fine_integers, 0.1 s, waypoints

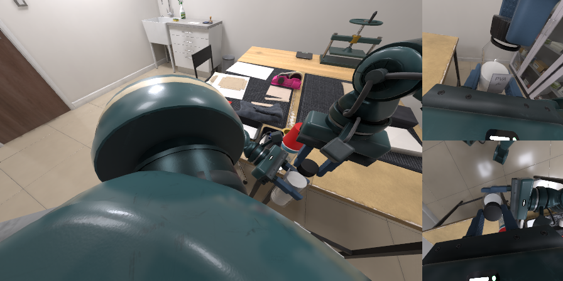R 322 168 1027, 2 0 -100, -63 77 -1, 38. L 333 152 935, 49 -85 -21, -87 -50 -1, 46. Camera 55 75 1303, 21 64 -74, 95 -32 0
32178,16785,102703,-10526,29456,-129,3755,33304,15187,93530,17781,-10308,14364,4574

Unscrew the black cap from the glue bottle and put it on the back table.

32098,16803,102731,-20162,24035,-14,0,33312,15141,93516,17828,-10330,14318,3629
